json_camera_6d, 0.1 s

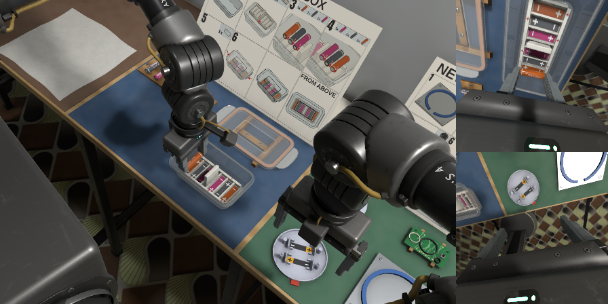R 131 145 708, -8 59 80, 76 56 -33, 110. L -76 12 957, -3 53 85, -64 65 -42, 49. Camera 825, 9 -59 -81
{"right": {"position": [0.131, 0.145, 0.708], "rotation": [0.639, -0.587, 0.497, 0.764, 0.556, -0.327], "gripper": 0.110}, "left": {"position": [-0.076, 0.012, 0.957], "rotation": [0.771, 0.551, -0.319, -0.636, 0.646, -0.421], "gripper": 0.049}}

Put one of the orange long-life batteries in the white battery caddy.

{"right": {"position": [0.131, 0.145, 0.708], "rotation": [0.639, -0.587, 0.497, 0.764, 0.556, -0.327], "gripper": 0.110}, "left": {"position": [-0.077, 0.017, 0.961], "rotation": [0.771, 0.550, -0.322, -0.637, 0.650, -0.415], "gripper": 0.039}}
